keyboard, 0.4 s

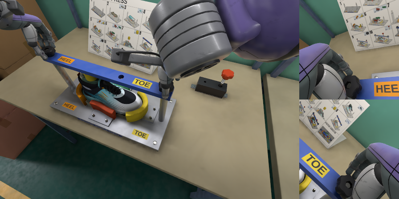R 45 275 244, 1 100 0, 18 0 98, 48, tips 15 15 124, 21 79 125, 4 78 125, -13 79 121. L -339 275 399, 0 100 -1, 10 -1 -99, 48, tips 15 -15 124, 21 -78 126, 4 -79 125, -13 -79 122. Base. Head 0 54. Camera 492, 0 81 58, 100 0 0

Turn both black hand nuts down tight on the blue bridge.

L> w1 q42 x1
